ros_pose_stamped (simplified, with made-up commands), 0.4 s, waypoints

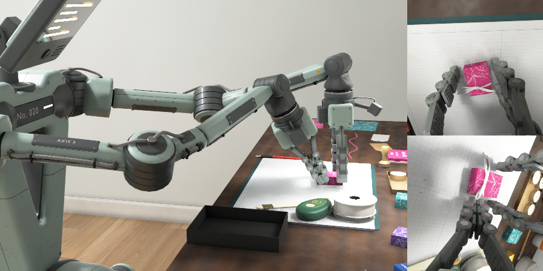R 677 247 38, 42 31 -85, 86 16 48, 0. L 717 296 37, 5 1 -100, 18 -98 0, 57. Camera 745 -967 422, -26 94 -24, 96 26 -2
right_pose: {position: {x: 0.6770, y: 0.2472, z: 0.0375}, orientation: {x: 0.595, y: 0.757, z: 0.260, w: 0.074}}
right_gripper: {position: 0.0000}
left_pose: {position: {x: 0.7170, y: 0.2958, z: 0.0372}, orientation: {x: -0.995, y: -0.091, z: -0.026, w: 0.004}}
left_gripper: {position: 0.0572}

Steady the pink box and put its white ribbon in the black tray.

right_pose: {position: {x: 0.6772, y: 0.2474, z: 0.0379}, orientation: {x: 0.595, y: 0.757, z: 0.260, w: 0.073}}
left_pose: {position: {x: 0.7168, y: 0.2961, z: 0.0326}, orientation: {x: -0.996, y: -0.091, z: -0.026, w: 0.004}}
left_gripper: {position: 0.0393}
